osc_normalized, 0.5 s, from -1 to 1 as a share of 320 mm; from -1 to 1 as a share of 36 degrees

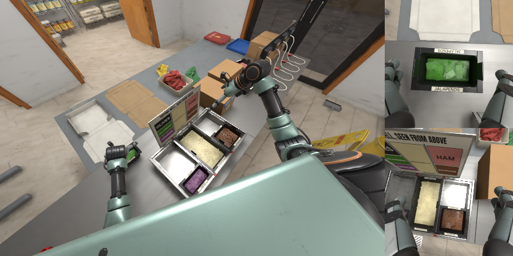R 550 -298 1220, 41 35 -84, 65 -76 0, 126, tips 0 -89 136, 12 88 137, -12 88 138. L 534 278 964, 45 25 -86, 48 -88 0, 126, tips 0 94 132, 12 -93 134, -12 -93 134. Base. Camera 121 -23 1689, 53 -17 -83, -31 -95 0

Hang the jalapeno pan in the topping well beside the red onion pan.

[0.000, 0.000, 0.000, 0.000, 0.000, 0.000, -1.00, 0.000, 0.000, 0.000, 0.000, 0.000, 0.000, 0.000, 0.000, 0.000, -0.001, 0.000, -0.064, 0.001, 0.003, -0.012, -1.00, 0.000, -0.002, 0.002, 0.000, 0.012, 0.009, 0.000, 0.012, 0.007, 0.000, 0.000, 0.000]
